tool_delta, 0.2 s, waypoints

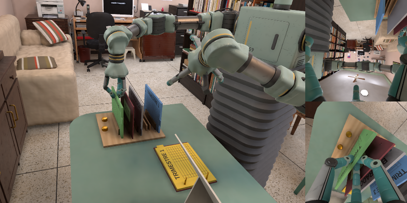R -125 420 859, 0 100 0, 94 0 34, 2, tips 0 -14 146, 5 4 145, -6 4 144. L 160 241 748, -5 50 87, -80 49 -33, 142, tips 0 104 131, 90 -52 132, -90 -52 133. Base. Camera 567, 3 46 89, 100 -7 0

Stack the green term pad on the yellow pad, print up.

R500500498500500500518t500523486i474484477m524485480 L500500500i500500500m500500500 B500500500
